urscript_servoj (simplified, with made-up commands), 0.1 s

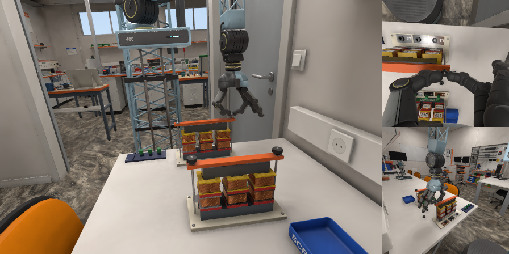R joints -48 55 -7 118 34 10 -81, 457 360 188, -1 0 -100, -2 100 0, 7, tips 0 -18 158, 30 111 168, 0 12 160, -30 110 168. Torso joints 760. Camera 1231 133 430, -94 7 -34, 9 99 -6
servoj([-0.8405, 0.9541, -0.1185, 2.0540, 0.6006, 0.1730, -1.4150])
rq_move(244)
set_thumb([0.000, -0.018, 0.158])
set_index([0.030, 0.111, 0.168])
set_middle([0.000, 0.012, 0.160])
set_ring([-0.030, 0.110, 0.168])
set_torso([0.760])

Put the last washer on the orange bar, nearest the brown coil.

servoj([-0.8324, 0.9693, -0.1086, 2.0477, 0.5997, 0.1609, -1.4161])
rq_move(250)
set_thumb([0.000, -0.016, 0.157])
set_middle([0.000, 0.009, 0.159])
